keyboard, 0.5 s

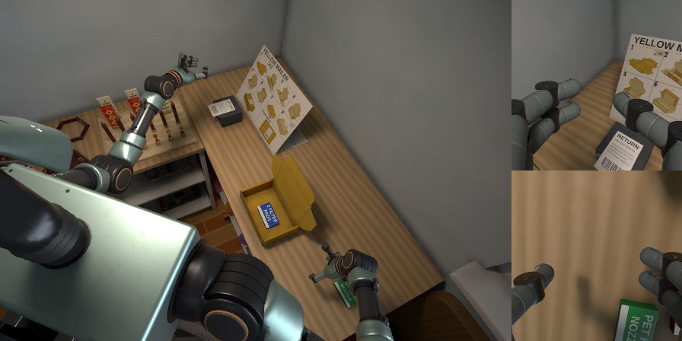R 271 1001 190, -19 97 14, 81 7 58, 75, tips 0 -47 145, 12 45 147, -12 46 147. L -187 727 882, 42 31 85, 87 14 -48, 28, tips 0 23 146, 12 -22 146, -12 -22 146. Base. Camera 1082, 3 86 50, 100 -4 0

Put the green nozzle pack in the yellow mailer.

R> d87 f6 s57 k9 e9 l9 L> x1
